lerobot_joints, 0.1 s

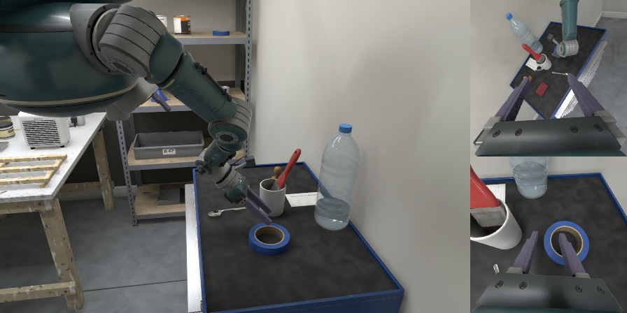R joints 48 21 -110 67 -158 80 144, 348 -268 58, 37 -61 -70, -85 -52 0, 43. L joints 36 40 -33 124 77 -76 135, 321 31 350, 19 -71 -68, -94 8 -34, 80. Torso joints 884. Camera -323 -647 600, 73 54 -42, 59 -80 1
{"right_j1.pos": 47.8, "right_j2.pos": 20.7, "right_j3.pos": -110.4, "right_j4.pos": 67.3, "right_j5.pos": -158.4, "right_j6.pos": 79.7, "right_j7.pos": 143.5, "right_grip.pos": 54, "left_j1.pos": 35.9, "left_j2.pos": 40.2, "left_j3.pos": -33.3, "left_j4.pos": 124.3, "left_j5.pos": 76.9, "left_j6.pos": -75.7, "left_j7.pos": 135.3, "left_grip.pos": 100, "t1.pos": 883.6}

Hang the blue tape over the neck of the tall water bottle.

{"right_j1.pos": 47.4, "right_j2.pos": 18.0, "right_j3.pos": -113.7, "right_j4.pos": 61.1, "right_j5.pos": -156.6, "right_j6.pos": 75.3, "right_j7.pos": 144.7, "right_grip.pos": 54, "left_j1.pos": 35.9, "left_j2.pos": 40.2, "left_j3.pos": -33.3, "left_j4.pos": 124.3, "left_j5.pos": 76.8, "left_j6.pos": -75.7, "left_j7.pos": 135.2, "left_grip.pos": 100, "t1.pos": 883.8}
